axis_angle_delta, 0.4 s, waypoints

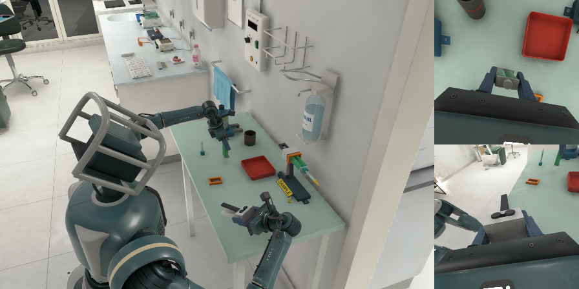R 437 -6 98, -28 86 -42, 94 33 6, 58. L 599 408 96, 34 -7 -94, -22 -98 -1, 42. Base. Camera -26 -764 1000, 37 74 -56, 89 -46 -3

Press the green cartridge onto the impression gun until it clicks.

right position: 0.0 0.0 0.0; gripper: 4.8
left position: -6.3 -12.8 4.5; rotation: -0.05 -0.11 -0.99 16.6; gripper: 3.2
base: 0.0 0.0 0.0
